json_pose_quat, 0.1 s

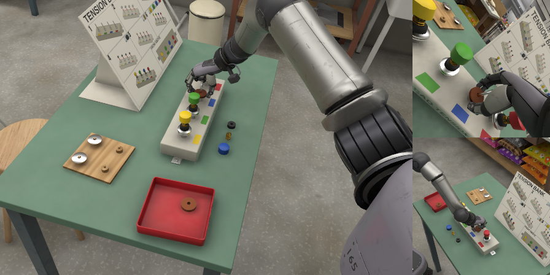R 273 -639 66, 0 0 -100, 94 -34 0, 33, tips 12 17 105, 20 63 105, 6 62 105, -8 34 55. Base. Camera 399 200 724, -13 -70 -70, -99 9 10
{"arm": {"position": [0.273, -0.639, 0.066], "rotation": [0.000, -0.819, -0.574, 0.000], "gripper": 0.033, "thumb": [0.012, 0.017, 0.105], "index": [0.020, 0.063, 0.105], "middle": [0.006, 0.062, 0.105], "ring": [-0.008, 0.034, 0.055]}, "base": [0.000, 0.000, 0.000]}

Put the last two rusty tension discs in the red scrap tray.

{"arm": {"gripper": 0.030, "thumb": [0.012, 0.016, 0.105], "index": [0.020, 0.059, 0.105], "middle": [0.006, 0.057, 0.105]}}
